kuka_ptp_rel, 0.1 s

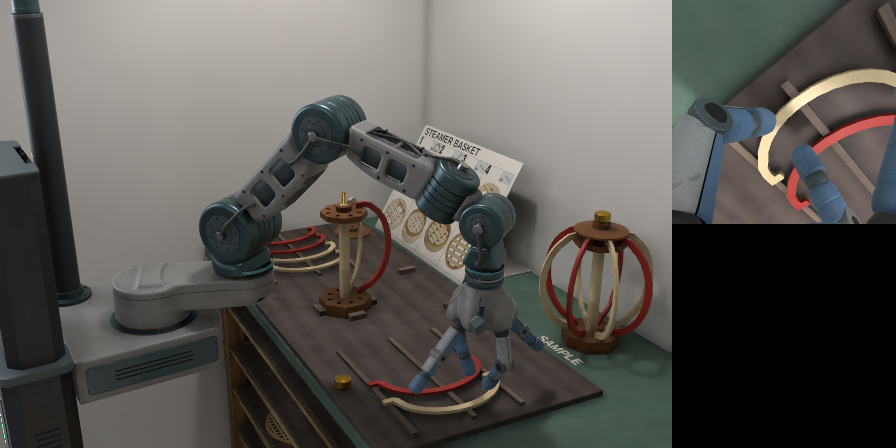R joints 22 36 36 84 0 60 -148, 456 -438 78, 0 0 -100, -2 100 0, 26, tips 0 -22 158, 124 0 138, 0 23 157, -124 0 138. Torso joints 571. Base. Camera -287 -1317 753, 45 82 -35, 87 -49 -2

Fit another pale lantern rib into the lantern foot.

PTP_REL {A1 -0.02, A2 0.05, A3 -0.08, A4 0.11, A5 0.00, A6 -0.04, A7 -0.03}
GRIP(26.3)
